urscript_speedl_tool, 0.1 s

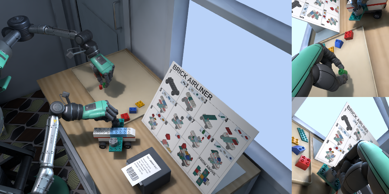R -125 793 709, 57 82 7, 78 -57 24, 0, tips 21 44 80, 17 48 124, 6 44 75, -10 40 66, -22 39 60. L -188 798 921, -1 100 0, -81 -1 59, 3, tips 15 -34 124, 16 -59 125, 6 -45 63, -10 -42 56, -22 -42 51. Base. Camera 1717, 0 69 72, 100 0 0

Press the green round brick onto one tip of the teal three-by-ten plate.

speedl(in_tool([0.000, 0.000, 0.000, 0.00, 0.00, 0.00]), a=5) # right
rq_move(255) # right
set_thumb([0.000, 0.000, 0.000]) # right
set_index([0.000, 0.000, 0.000]) # right
set_middle([0.000, 0.000, 0.000]) # right
set_ring([0.000, 0.000, 0.000]) # right
set_little([0.000, 0.000, 0.000]) # right
speedl(in_tool([0.045, -0.260, -0.042, 0.03, -0.02, 1.09]), a=5) # left
rq_move(255) # left
set_thumb([0.000, 0.000, 0.000]) # left
set_index([0.000, 0.000, 0.000]) # left
set_middle([0.000, 0.000, 0.000]) # left
set_ring([0.000, 0.000, 0.000]) # left
set_little([0.000, 0.000, 0.000]) # left
set_base([0.000, 0.000, 0.00])
